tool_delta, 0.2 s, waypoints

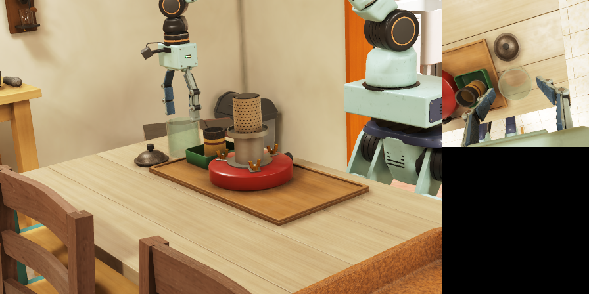R -130 436 1781, -1 100 -1, -60 0 80, 104. Base. Camera 547, -2 29 96, 100 7 0

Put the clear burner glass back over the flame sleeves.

R500500521 B500500500
